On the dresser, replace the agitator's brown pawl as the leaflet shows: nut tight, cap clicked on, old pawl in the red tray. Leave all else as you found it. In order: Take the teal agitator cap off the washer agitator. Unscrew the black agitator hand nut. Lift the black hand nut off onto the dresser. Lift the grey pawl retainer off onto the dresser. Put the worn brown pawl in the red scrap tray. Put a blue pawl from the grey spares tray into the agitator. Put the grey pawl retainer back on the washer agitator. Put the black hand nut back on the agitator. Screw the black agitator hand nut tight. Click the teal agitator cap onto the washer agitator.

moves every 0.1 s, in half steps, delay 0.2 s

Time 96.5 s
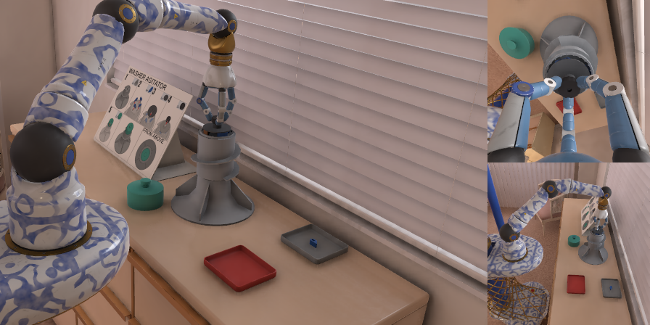C523 R494623602500600500598500481025t500480646i518511646m481510646e440552543

R502500499500388500500
R502500499500388500500
R502500501500388500500
R502498501500388500500
R502498499500388500500e510496491
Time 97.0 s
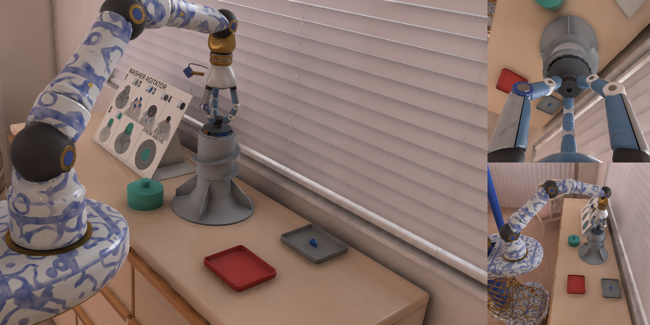C523 R494623602500600500563500578025t500480646i518511646m482510646e444550539

R502500499502388499500
R500498500501388498500
R500498500499388498500
R500498500498390501500
R500498500500388500500
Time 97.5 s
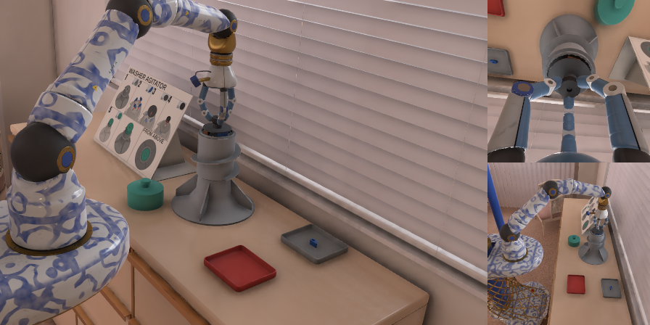C523 R495622602500600500461500592025t500480646i518511646m482510646e448548536

R500498500500388500500
R499498498499388498500
R499498498499388498500
R499498498500390500500e511498493
R501498498500388500500
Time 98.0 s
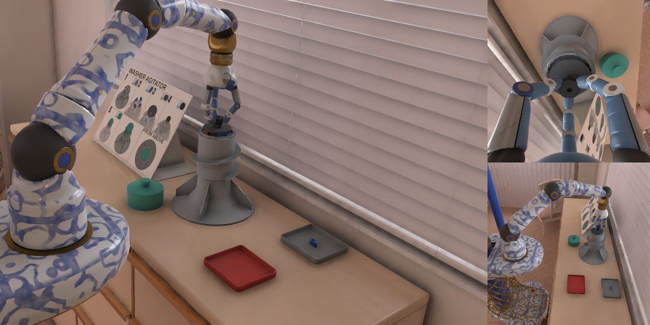C523 R495622602500600500400500510025t500480646i518511646m481510646e453548533

R501498498500388500500t500523488i474482482m529487482
R501498498500398500500
R501498498500436500500
hold
hold
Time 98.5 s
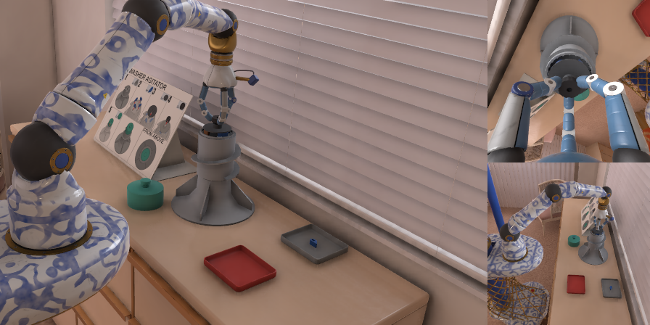C523 R494622602500600500438500422026t500480646i518511646m482511646e457548531

hold
Rt500512495i485491493m516493493
Rt500501500i499500500m501500500
R502498499500502500500t500499500i501500500m499500500
Rt500499500i501500500m499501500
Rt500498499i501500499m499500499
R500500500502510499500t500498499i502501499m499501499
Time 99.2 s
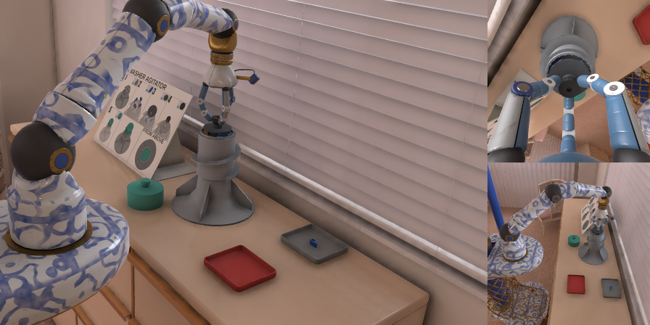C523 R495622602500600500441500419030t500478647i520512646m480512647e458548531

R500500500502548499500t500494500i505502500m497502500
R499498498500590500500m496502500
R498498499498608501500i503501501m497501500
R498498501501610502500t500499500
R500498500501612502500
